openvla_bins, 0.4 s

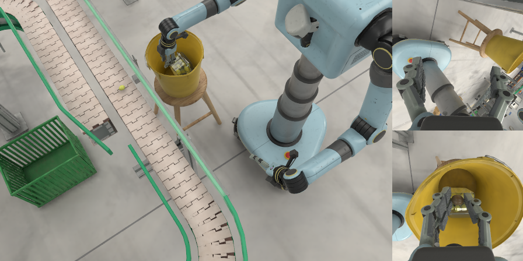R -138 -318 1613, -13 40 91, -65 -73 23, 23. L 260 141 1382, -31 -12 94, -71 -63 -32, 104. Camera 2064, -6 -41 -91

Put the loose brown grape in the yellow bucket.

135 155 197 132 124 119 46 128 128 128 128 128 128 255
